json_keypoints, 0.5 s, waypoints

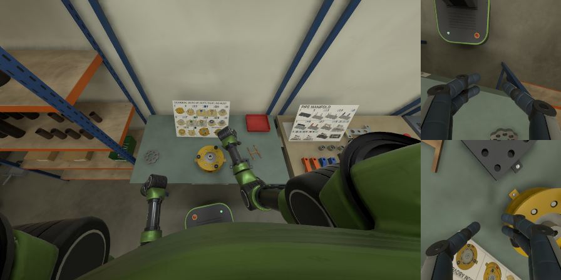R 535 -223 938, -1 2 -100, -65 76 2, 34, tips 0 -26 146, 12 25 147, -12 25 147. L 295 277 929, 0 0 -100, 1 100 0, 35, tips 0 27 146, 12 -25 147, -12 -25 147. Base. Head -11 60. Camera 97 -12 1828, 49 -9 -87, -19 -98 0
{"right": {"points": [536.3, -225.7, 1057.8, 552.8, -243.6, 937.3, 517.7, -203.0, 938.4], "thumb": [0.0, -26.1, 145.6], "index": [11.5, 24.8, 146.7], "middle": [-11.5, 24.7, 147.0]}, "left": {"points": [295.2, 277.0, 1049.2, 294.9, 304.4, 929.2, 294.3, 249.8, 929.1], "thumb": [0.0, 26.5, 145.5], "index": [11.5, -25.2, 146.7], "middle": [-11.5, -25.2, 146.7]}, "base": [0.0, 0.0, 0.000], "head": [-0.186, 1.050]}

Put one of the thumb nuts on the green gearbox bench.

{"right": {"points": [534.2, -219.0, 1057.1, 530.2, -232.8, 934.8, 548.6, -181.3, 940.8], "thumb": [0.0, -26.7, 145.5], "index": [11.5, 25.9, 146.5], "middle": [-11.5, 25.4, 146.9]}, "left": {"points": [295.6, 276.8, 1049.1, 295.2, 304.2, 929.2, 294.6, 249.8, 929.1], "thumb": [0.0, 26.7, 145.9], "index": [11.5, -25.5, 146.7], "middle": [-11.5, -25.5, 146.7]}, "base": [0.0, 0.0, -0.001]}
